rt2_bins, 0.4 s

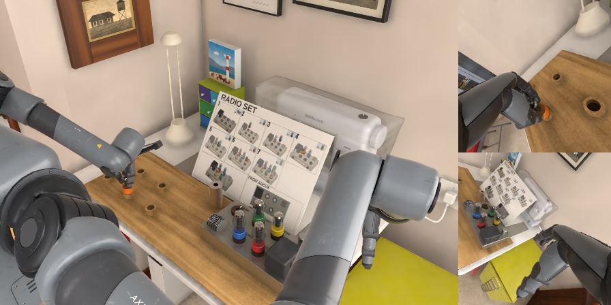R 437 -499 330, 0 0 -100, 96 29 0, 96, tips 17 -13 122, 29 106 123, 6 107 125, -18 107 121. L 528 245 74, 1 0 -100, -30 -95 0, 18, tips 16 -27 124, 25 -61 125, 6 -62 124, -13 -41 60. Camera -138 -598 874, 68 47 -56, 56 -83 -1

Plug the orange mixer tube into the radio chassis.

0 128 128 128 128 128 128 0 128 128 128 128 128 128 128 128 128 128 128 128 128 127 143 128 128 125 247 128 126 127 128 130 128 128 129 128 128 127 126
